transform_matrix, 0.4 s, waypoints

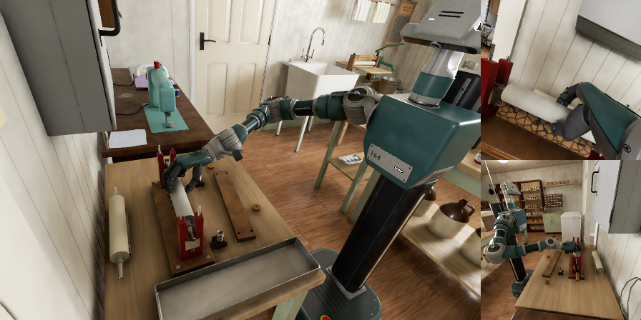R 661 -213 856, 50 28 -82, 85 0 52, 37, tips 14 20 124, 24 71 125, 6 72 125, -10 40 58, -21 39 53. Base. Camera 765 343 1339, -40 -74 -55, -90 42 10
matrix: -0.148 0.854 0.499 0.661 0.959 0.002 0.283 -0.213 0.241 0.520 -0.819 0.856; gripper: 0.037; thumb: 0.014 0.020 0.124; index: 0.024 0.071 0.125; middle: 0.006 0.072 0.125; ring: -0.010 0.040 0.058; little: -0.021 0.039 0.053
base: 0.000 0.000 0.000

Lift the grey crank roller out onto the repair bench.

matrix: -0.152 0.850 0.504 0.659 0.959 0.003 0.284 -0.212 0.240 0.527 -0.815 0.930; gripper: 0.022; thumb: 0.019 0.061 0.109; index: 0.022 0.050 0.119; middle: 0.006 0.053 0.118; ring: -0.010 0.041 0.057; little: -0.021 0.040 0.052
